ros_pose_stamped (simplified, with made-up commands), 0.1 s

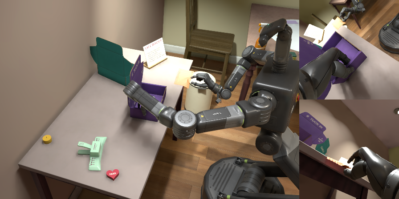R 520 -157 800, 95 25 -17, 17 4 98, 12, tips 15 27 125, 16 66 126, 6 44 75, -10 40 66, -22 40 59. L 573 312 851, -1 7 -100, -5 100 7, 3, tips 17 -36 124, 19 -56 126, 5 -52 125, -12 -48 121, -27 -49 109. Base. Camera -34 1243 1861, 41 -65 -64, -84 -54 2
right_pose: {position: {x: 0.5204, y: -0.1573, z: 0.8005}, orientation: {x: 0.469, y: 0.606, z: 0.509, w: 0.393}}
right_gripper: {position: 0.0124}
right_thumb: {thumb_x: 0.0152, thumb_y: 0.0275, thumb_z: 0.1246}
right_index: {index_x: 0.0155, index_y: 0.0659, index_z: 0.1255}
right_middle: {middle_x: 0.0064, middle_y: 0.0439, middle_z: 0.0746}
right_ring: {ring_x: -0.0098, ring_y: 0.0404, ring_z: 0.0661}
right_little: {little_x: -0.0218, little_y: 0.0396, little_z: 0.0593}
left_pose: {position: {x: 0.5733, y: 0.3120, z: 0.8510}, orientation: {x: 0.025, y: -0.999, z: -0.034, w: 0.002}}
left_gripper: {position: 0.0028}
left_thumb: {thumb_x: 0.0171, thumb_y: -0.0364, thumb_z: 0.1241}
left_index: {index_x: 0.0192, index_y: -0.0559, index_z: 0.1257}
left_middle: {middle_x: 0.0051, middle_y: -0.0525, middle_z: 0.1253}
left_ring: {ring_x: -0.0120, ring_y: -0.0479, ring_z: 0.1213}
left_little: {little_x: -0.0273, little_y: -0.0493, little_z: 0.1086}
base: {forward: 0.0000, left: 0.0000, turn_left: 0.000}

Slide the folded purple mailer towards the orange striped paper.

right_pose: {position: {x: 0.5364, y: -0.1535, z: 0.8004}, orientation: {x: 0.467, y: 0.606, z: 0.509, w: 0.395}}
right_gripper: {position: 0.0121}
right_thumb: {thumb_x: 0.0153, thumb_y: 0.0274, thumb_z: 0.1246}
right_index: {index_x: 0.0154, index_y: 0.0662, index_z: 0.1256}
right_middle: {middle_x: 0.0064, middle_y: 0.0438, middle_z: 0.0746}
right_ring: {ring_x: -0.0099, ring_y: 0.0407, ring_z: 0.0663}
right_little: {little_x: -0.0216, little_y: 0.0397, little_z: 0.0587}
left_pose: {position: {x: 0.5725, y: 0.3120, z: 0.8501}, orientation: {x: 0.018, y: -0.999, z: -0.035, w: 0.003}}
left_gripper: {position: 0.0000}
left_thumb: {thumb_x: 0.0144, thumb_y: -0.0704, thumb_z: 0.1062}
left_index: {index_x: 0.0196, index_y: -0.0336, index_z: 0.1149}
left_middle: {middle_x: 0.0050, middle_y: -0.0421, middle_z: 0.1192}
left_ring: {ring_x: -0.0116, ring_y: -0.0457, ring_z: 0.1203}
left_little: {little_x: -0.0275, little_y: -0.0494, little_z: 0.1086}
